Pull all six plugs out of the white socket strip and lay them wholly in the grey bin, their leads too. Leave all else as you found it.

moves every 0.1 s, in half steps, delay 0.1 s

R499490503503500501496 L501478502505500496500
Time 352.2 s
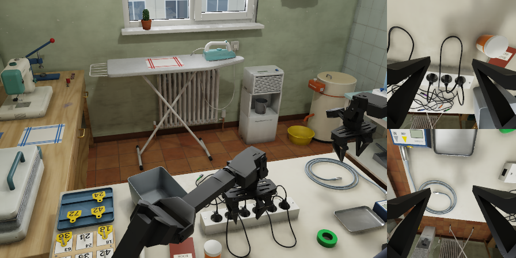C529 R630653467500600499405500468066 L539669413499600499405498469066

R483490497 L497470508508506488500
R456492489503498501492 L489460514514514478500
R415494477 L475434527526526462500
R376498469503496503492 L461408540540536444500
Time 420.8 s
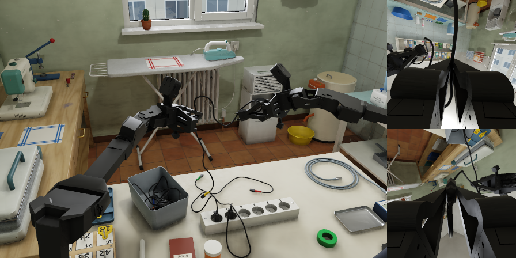C529 R537611457422549538441459431013 L506601458572518567431503573000

R387594479434524491500 L498328481515492500500
R378580479457512487500 L498340481513492500500
R378568483472504486500 L498360486511492499500
R395550486482500490500 L499394489509492500500
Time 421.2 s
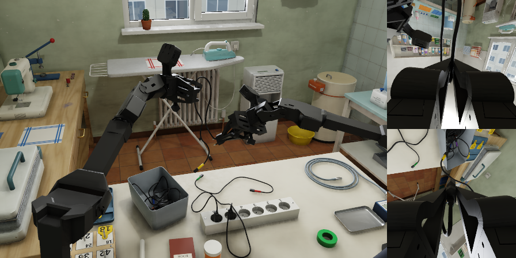C529 R519629454430566528430446453013 L506579456569515571428501569000

R418532489489500494532 L499416489
R452512491494500496500 L499438489
R479498492 L499450487
R497478493 L499468489
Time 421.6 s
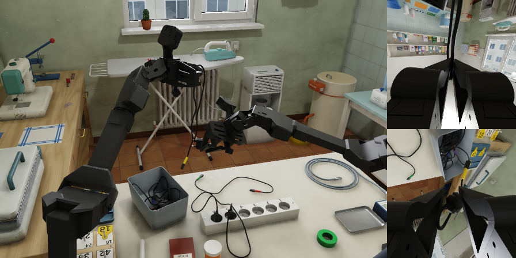C529 R509636453434571524427447457032 L506571456567514573426499568000

R508468494 L500476491506500499500
R518468492502500504500 L498474490512500508500
R531470486500500500500 L491470491522500519500
R549460478498500495500 L482462490540498539500
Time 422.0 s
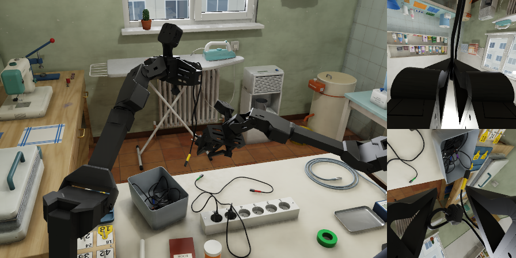C529 R510639452437574523425449457045 L505570456566514574426494567000

R564460471493500490497 L470458492558498559500
R569478464486502478500 L457448493572496581500
R568500460480504470497 L443434491583494594500
R560518462474506463500 L429422489589490602500
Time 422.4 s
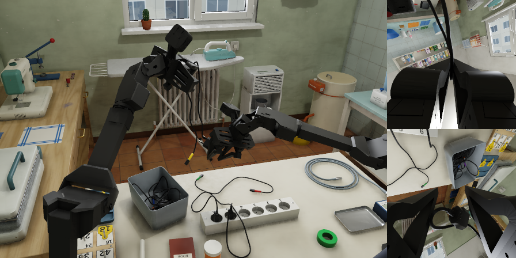C529 R519642448448583518418457462040 L501568457560516579440444557000

R550526464474506461500 L422420487588488607500
R537542466473508460500 L417414481586488610500
R533556467474508457495 L417416476580488613500
R530560469475510459500 L419426476572488619500
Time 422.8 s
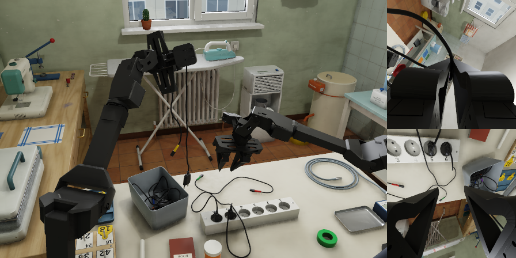C529 R527651443470595506408473472035 L491564460547515587492403521000

R529562471477508460500 L419436476566488621500
R522562477482508466500 L421444477559488625500
R517562479486506474500 L423450476554488623500
R508558483490504483500 L432458476546490615500
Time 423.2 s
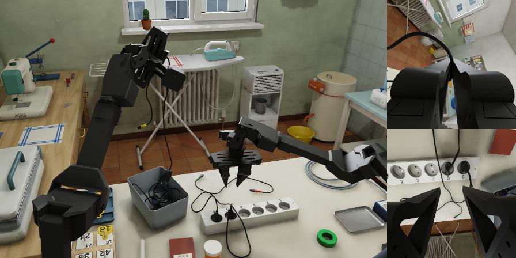C529 R532663440492600496403492479035 L480561460532514594560420492000

R502552486494502492500 L442462478540492603500
R501546488498502495500 L454462477531494578500
R498536490 L466462478524494553500
R497514493501500502500 L478462477517496527500
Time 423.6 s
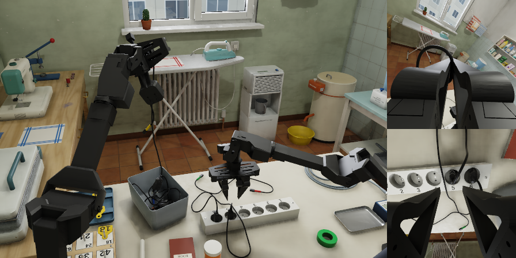C529 R532673438498600493402497480035 L473561460522514596591461484000

L485462476
hold
hold
hold
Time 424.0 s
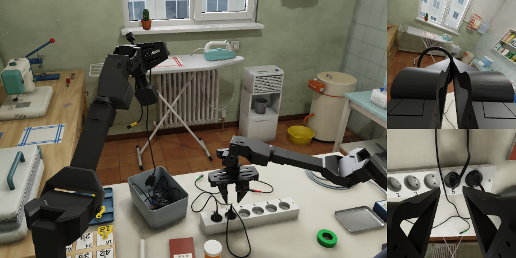C529 R532675438499600493402497480035 L472561460521514597593467484000

hold
hold
hold
hold
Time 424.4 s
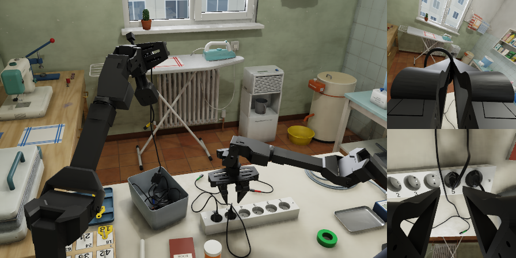C529 R532675438499600493402497480035 L472561460521514597593467484000

hold
hold
hold
R497504499502498504500 L490490474496500502500
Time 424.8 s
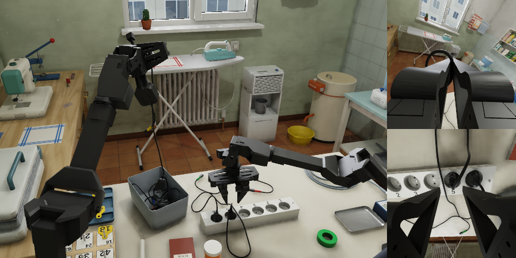C529 R532675438499600493402497480035 L472561460521514597593467484000

R496526500501496502500 L491522476483500506500
R497544499 L492572477464500508500
R498548501 L492608482450498512500
R498548501 L493632484440498512500
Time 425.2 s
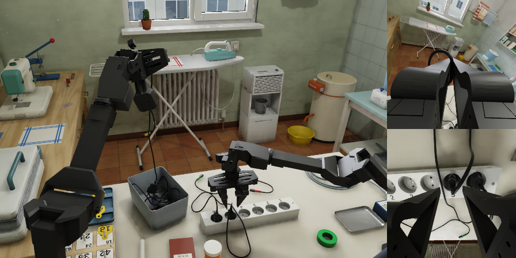C529 R532682438499600493402498479035 L472573460520531593594468490000

R497536499502500504465 L492646488434498515500
R496520500 L493664494429498513500
L494660496430496510500
L495654494432486500500
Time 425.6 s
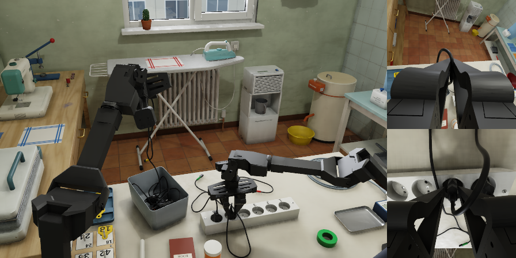C529 R532688438498600493402497479014 L471600458516566573597475502000

L495652494434472491500
L498654495435456483500
L498652495438444480500
L497644493443424476500
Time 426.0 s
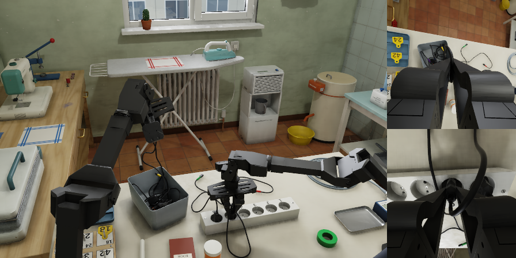C529 R532688438498600493402497479013 L471628458509589545591474533000

L496632491446406474500
L497612488454388472500
L499596487461376476500
L502580486467368480500
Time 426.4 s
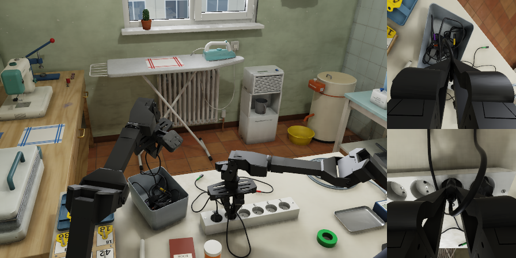C529 R532688438498600493402497479013 L471650456504598521550480584000

L506574484469364485500
L512560488475364489500
L517546490481364493500
L521536497489362494500
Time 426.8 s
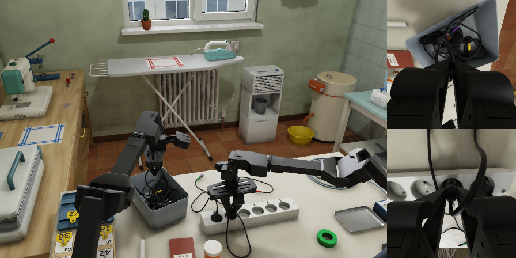C529 R532688438498600493402497479013 L472663453501600505471495596000

L521530503496362495500
L520528511500360496500
L517524519504360494500
L514524526507362492500
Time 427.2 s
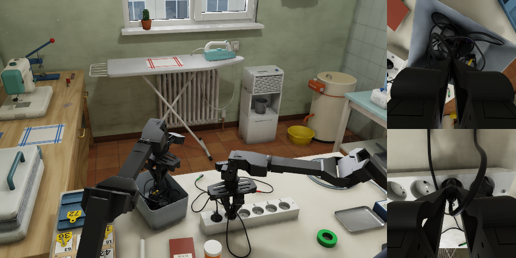C529 R532688438498600493402497479013 L474670454500600501410499544000

L510522535511362491500
L505518544515362489500
L498516549518360485500
L489512549517360484500
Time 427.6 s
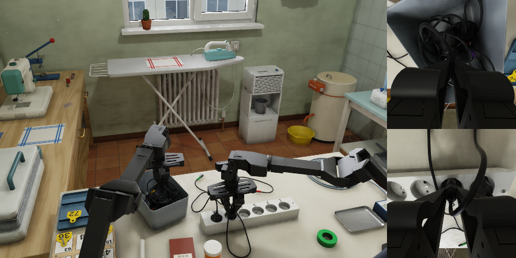C529 R532688438498600493402497479013 L475676459501600506406503465000

L481512546514360483500
L474518538509360481500
L470518531505360482500
L470516525502360481500
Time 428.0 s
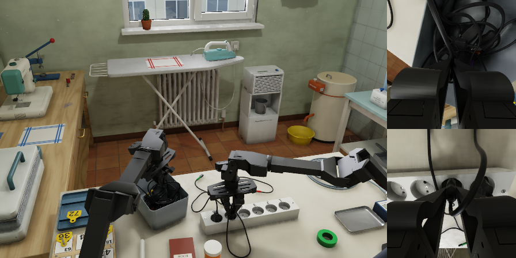C529 R532688438498600493402497479013 L472680464502599512462512408000

L470516516499360483500
L470514511495360485500
L471516504493362485500
L475512498491374489500
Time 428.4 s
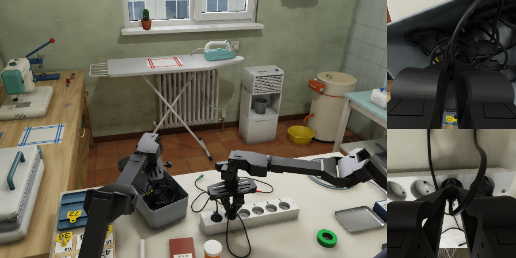C529 R532688438498600493402497479013 L468686465502600510542508410000

L478506495492390493500
L484502494493414494500
L489496496497438497500
L493492499499464498500
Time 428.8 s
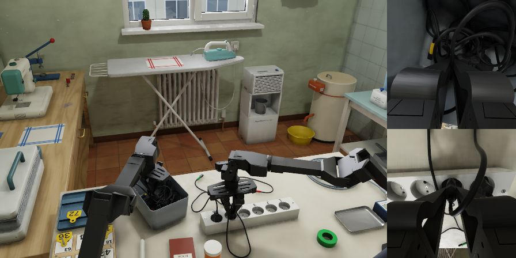C529 R532688438498600493402497479013 L465689464501600505584502445000

hold
hold
hold
hold
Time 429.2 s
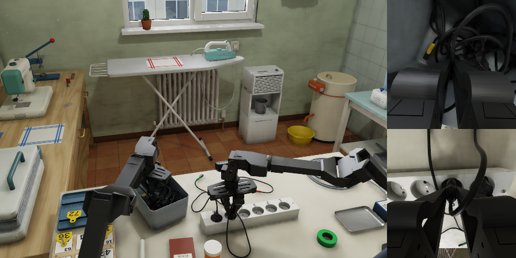C529 R532688438498600493402497479013 L465689464501600504587502451000

hold
hold
hold
hold
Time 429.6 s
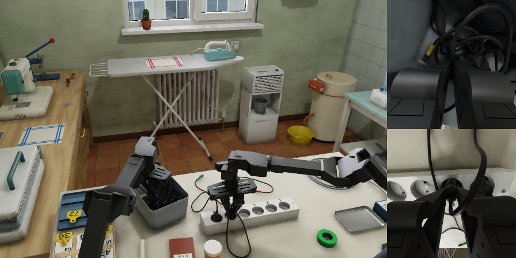C529 R532688438498600493402497479013 L465689464501600504587502451000

hold
R497472503502500505500 L497488503502498499520
R495452504503500507500 L497486503502500499500
R494442505504500509500 L501474502504510500500
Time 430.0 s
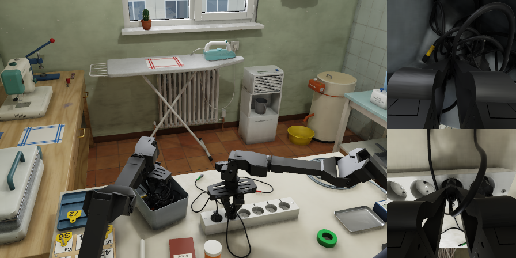C529 R532688438498600493402497479013 L465689463500600504587501451012

R494434505 L504454500506524499500
R491426504503500512500 L514426496509546500500
R491418504 L522394490514564502500
R491412504 L531360486519580502500
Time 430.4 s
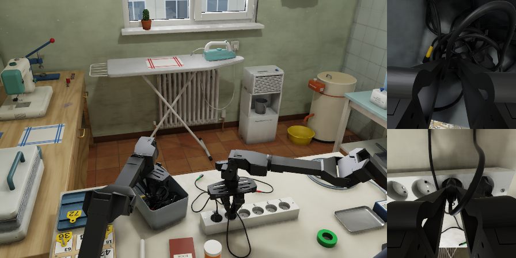C529 R532687438498600493402497480013 L465687462500600503575502434020

R491408504 L536340483523594503500
R493404503505500511500 L538344478527602501503
R495398502 L539356475530606499507
R502384499 L539374474535606495500
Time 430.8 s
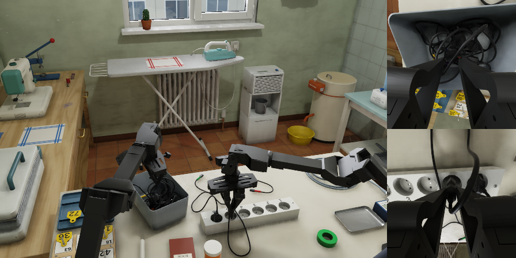C529 R532680438499600493402497479013 L471669459504599512528510405027

R509366496505496511500 L539388474541606492503
R511344495508478518500 L540398473545604493500
R510334498512456527500 L542400472548604495504
R500336504523424540500 L542402472551602496500
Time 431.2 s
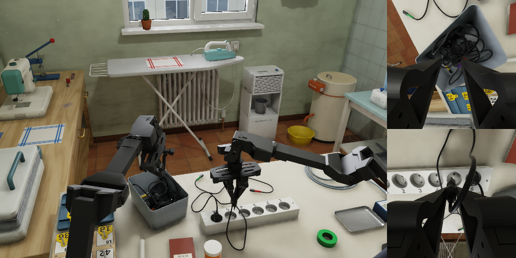C529 R534666437496600494405495470013 L477658455517596524469528409034

R492346510532400547500 L541402470553600500504
R486360513544384548500 L541402470555598501500
R484372514552380547500 L540402471561596503504
R485374516562380544500 L540404471563596504500
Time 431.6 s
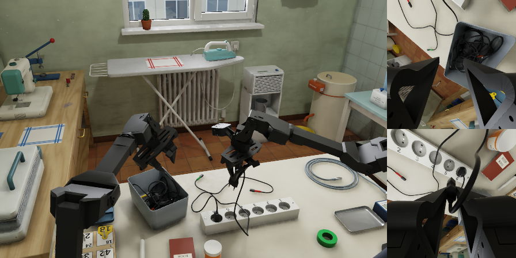C529 R532649439475597503444488418013 L483648451533588533425546452042

R487366515571382545500 L540406471566592505505
R489346514581390547500 L541412470572586504500
R492320512587402550500 L545418468580578501506
R494292511587422555500 L554426469591570496500
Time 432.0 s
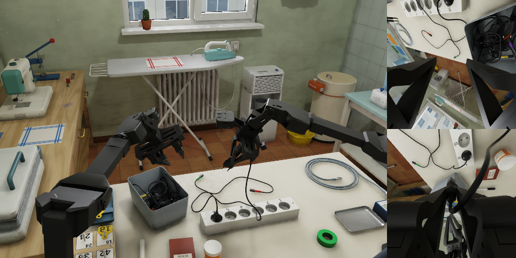C529 R528632441449585515507521402013 L490640447549577541413548515053

R496274511583442561500 L564432466598562488506
R500270509573462563500 L570438466600552483500
R505274506567474564500 L574444464598542479505
R509276505561482562500 L568448467593534477500
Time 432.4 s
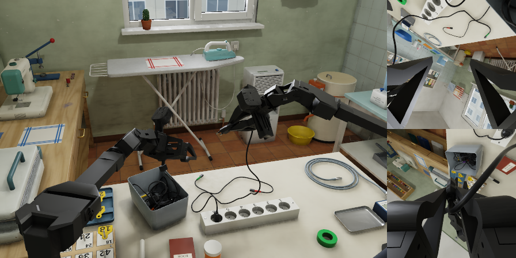C529 R526603443422557526521563425013 L501634443570548553430527567064

R513278505559486561500 L558452469581526476500
R515296504552492556500 L544454476564518477500
R521324502542496549500 L531456481548510480500
R523368498527498536500 L520464486530506484500
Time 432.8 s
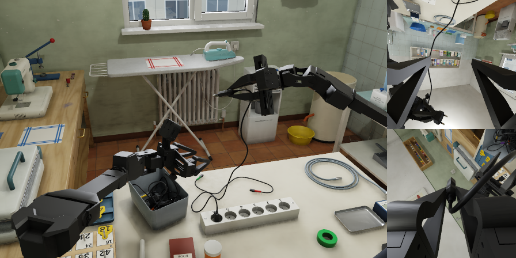C529 R524579445409527532507584446013 L509631439580520556442500582064

R524406495 L511474491
R524430495509500516500
R524442495
hold
